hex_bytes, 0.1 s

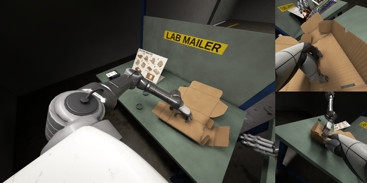R 647 576 89, -7 99 8, -71 -11 70, 39, tips 30 105 101, 29 154 107, 4 166 110, -19 156 105. L 358 699 371, 1 100 1, -88 0 48, 72, tips 11 -6 134, 25 -93 135, 5 -96 135, -12 -97 131. Base. Camera 1566, 0 72 70, 100 0 0

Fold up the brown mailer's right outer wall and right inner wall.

8008008008008008006C27A66588E87F374389680075A88081A7A68668008008008008008004FE800800800800800800800800800800800800800800800
